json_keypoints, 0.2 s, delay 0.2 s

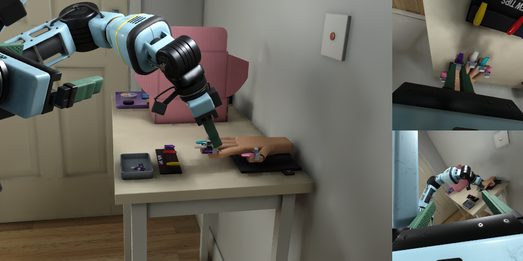R 387 -96 297, 37 93 -7, 88 -37 -29, 110. L 658 228 79, 42 10 -90, -9 99 7, 11. Camera 506 -647 399, 12 94 -32, 99 -11 4
{"right": {"points": [342.3, -207.3, 305.8, 329.1, -71.9, 315.9, 443.9, -120.3, 278.8]}, "left": {"points": [607.0, 216.5, 187.4, 656.6, 243.6, 80.4, 659.3, 212.7, 78.4]}}

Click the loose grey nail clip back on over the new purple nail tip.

{"right": {"points": [343.0, -206.6, 305.8, 329.8, -71.2, 315.8, 444.6, -119.6, 278.6]}, "left": {"points": [612.7, 227.1, 182.9, 663.0, 241.2, 74.4, 664.7, 221.3, 74.5]}}
